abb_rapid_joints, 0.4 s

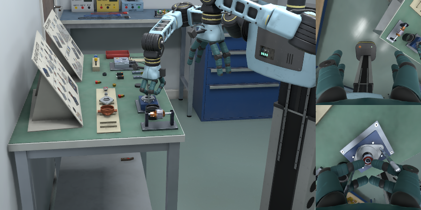R joints 43 89 -55 120 -95 81 7, 369 -379 50, -2 1 -100, -91 -41 1, 11, tips 19 -14 109, 19 13 110, -19 9 106, -19 -8 105. L joints 106 6 -80 84 -75 103 -9, 408 -51 272, 0 0 -100, 0 -100 0, 112, tips 19 66 131, 19 -66 131, -19 -66 131, -19 66 131. Torso joints 746. Base. Camera 1297 790 657, -58 -71 -40, -78 63 2
T_ROB_R: MoveAbsJ [43.4,89.3,-54.9,120.0,-95.1,80.9,6.6], vmax, fine, tool0;
T_ROB_R: g_MoveTo 10.9;
T_ROB_R: Set_thumb [18.6,-14.0,109.0];
T_ROB_R: Set_index [18.6,13.1,109.8];
T_ROB_R: Set_middle [-18.6,8.6,105.5];
T_ROB_R: Set_ring [-18.6,-7.7,105.5];
T_ROB_L: MoveAbsJ [106.4,6.0,-79.7,83.8,-74.7,103.3,-9.0], vmax, fine, tool0;
T_ROB_L: g_MoveTo 111.7;
T_ROB_L: Set_thumb [18.6,66.1,131.0];
T_ROB_L: Set_index [18.6,-66.1,131.0];
T_ROB_L: Set_middle [-18.6,-66.1,131.0];
T_ROB_L: Set_ring [-18.6,66.2,131.0];
Set_torso [746.2];
Set_base [0.0,0.0,0.0];

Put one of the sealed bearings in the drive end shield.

T_ROB_R: MoveAbsJ [42.8,89.0,-55.4,119.8,-95.9,80.0,6.7], vmax, fine, tool0;
T_ROB_R: g_MoveTo 0.0;
T_ROB_R: Set_thumb [18.6,-12.1,107.9];
T_ROB_R: Set_index [18.6,9.1,106.8];
T_ROB_R: Set_middle [-18.6,11.6,107.5];
T_ROB_R: Set_ring [-18.6,-10.7,107.5];
Set_base [0.0,0.2,0.0];
